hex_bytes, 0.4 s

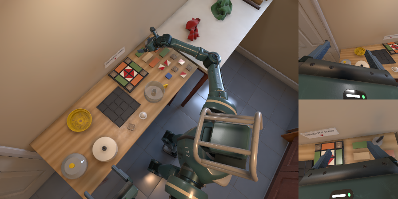R 57 959 775, -58 73 37, 55 2 83, 110. L -102 676 -45, -76 24 60, 64 38 66, 110. Base. Camera 1144, 9 93 37, 100 -9 0

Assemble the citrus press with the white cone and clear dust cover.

80CDB975852089DAC8000800800800800800800000800800800
